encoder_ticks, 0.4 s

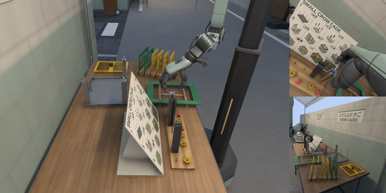R joints -94 -7 112 -33 -88 61, 153 402 202, 0 0 -100, 87 48 0, 56, tips 19 18 149, 31 94 150, 8 93 150, -13 48 79. Torso joints 835. Base. Camera -148 1260 737, 40 -74 -55, -87 -49 3
974,1968,3323,1672,1046,2747,56,19,18,149,31,94,150,8,93,150,-13,48,79,835,0,0,2048

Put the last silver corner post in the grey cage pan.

976,1965,3299,1672,1069,2761,45,19,24,149,31,89,150,8,88,150,-13,48,79,835,0,0,2048
